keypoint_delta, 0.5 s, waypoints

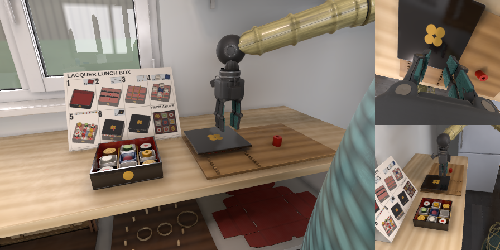R 127 252 658, 0 100 0, 97 0 26, 40. Base. Camera 356, -1 36 93, 100 3 0

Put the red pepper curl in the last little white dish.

R679519516501500500501500500 B500500500
